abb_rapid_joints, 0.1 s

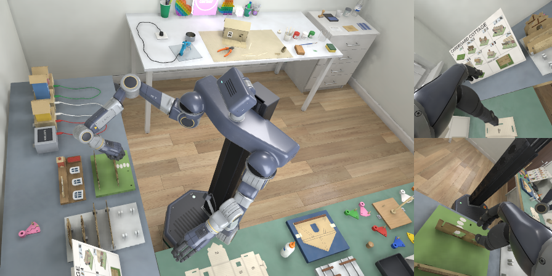R joints 55 100 -114 68 -49 104 37, 400 -363 881, -4 0 -100, -87 49 4, 16, tips 15 31 125, 24 62 126, 7 62 125, -10 41 66, -21 39 60. L joints 15 35 -1 127 20 -116 -7, 450 221 977, 18 -4 -98, -97 17 -18, 96, tips 15 12 123, 21 -106 124, 4 -106 125, -13 -107 122, -28 -104 102. Torso joints 505. Base. Camera 867 487 2147, -54 -40 -74, -72 68 17
T_ROB_R: MoveAbsJ [55.1,99.5,-113.9,67.8,-49.1,104.3,36.6], vmax, fine, tool0;
T_ROB_R: g_MoveTo 16.2;
T_ROB_R: Set_thumb [15.1,31.0,124.6];
T_ROB_R: Set_index [24.2,62.3,125.8];
T_ROB_R: Set_middle [6.6,62.1,125.4];
T_ROB_R: Set_ring [-10.3,40.5,65.9];
T_ROB_R: Set_little [-21.2,39.4,59.6];
T_ROB_L: MoveAbsJ [14.9,35.3,-1.5,127.0,20.4,-115.6,-6.8], vmax, fine, tool0;
T_ROB_L: g_MoveTo 96.0;
T_ROB_L: Set_thumb [15.0,12.0,123.1];
T_ROB_L: Set_index [21.1,-105.7,124.2];
T_ROB_L: Set_middle [4.0,-106.2,125.3];
T_ROB_L: Set_ring [-12.5,-106.9,121.5];
T_ROB_L: Set_little [-28.1,-104.4,102.2];
Set_torso [505.0];
Set_base [0.0,0.0,0.0];

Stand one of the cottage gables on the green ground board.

T_ROB_R: MoveAbsJ [55.6,99.5,-112.3,67.9,-49.6,105.5,37.3], vmax, fine, tool0;
T_ROB_R: g_MoveTo 16.0;
T_ROB_R: Set_thumb [15.3,31.0,124.6];
T_ROB_R: Set_middle [6.6,62.2,125.4];
T_ROB_R: Set_ring [-10.3,40.5,65.5];
T_ROB_R: Set_little [-21.8,39.5,59.0];
T_ROB_L: MoveAbsJ [14.9,35.2,-1.5,126.9,20.3,-115.5,-6.9], vmax, fine, tool0;
